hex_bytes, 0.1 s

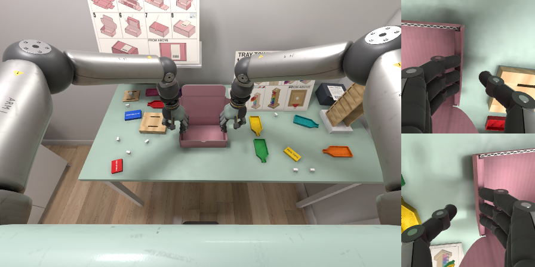R 138 623 466, -3 100 1, -100 -3 1, 31, tips 0 -25 145, 23 23 147, 0 24 147, -23 23 147. L -109 625 460, 2 100 0, -100 2 1, 25, tips 0 25 145, 23 -19 144, 0 -18 144, -23 -19 144. Base. Head 0 56. Camera 1506, 0 83 56, 100 0 0

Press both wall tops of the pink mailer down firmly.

800800800800800800AD78008008008008008008007FC80E800800800800800800800800800BD68008008008008008008007F08078007ED807800800800800800
